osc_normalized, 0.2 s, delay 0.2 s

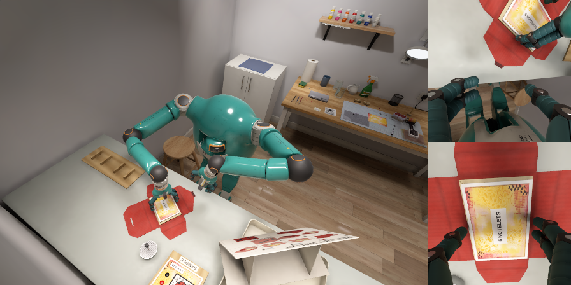R 477 -68 33, 1 1 -100, -87 49 0, 106, tips 0 -62 146, 12 61 147, -12 61 147. L 346 63 144, -8 -35 -93, 5 -94 34, 73, tips 0 50 146, 12 -40 142, -12 -40 142. Base. Camera 857 366 981, -66 -32 -68, -50 86 7

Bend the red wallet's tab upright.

[-0.031, -0.005, 0.104, 0.002, -0.004, 0.184, -0.95, 0.000, -0.034, 0.000, 0.000, 0.043, 0.000, 0.000, 0.036, 0.001, -0.008, -0.040, -0.043, 0.000, 0.000, 0.000, 0.05, 0.000, -0.001, 0.030, 0.000, 0.018, -0.004, 0.000, 0.018, -0.004, 0.000, 0.000, 0.000]
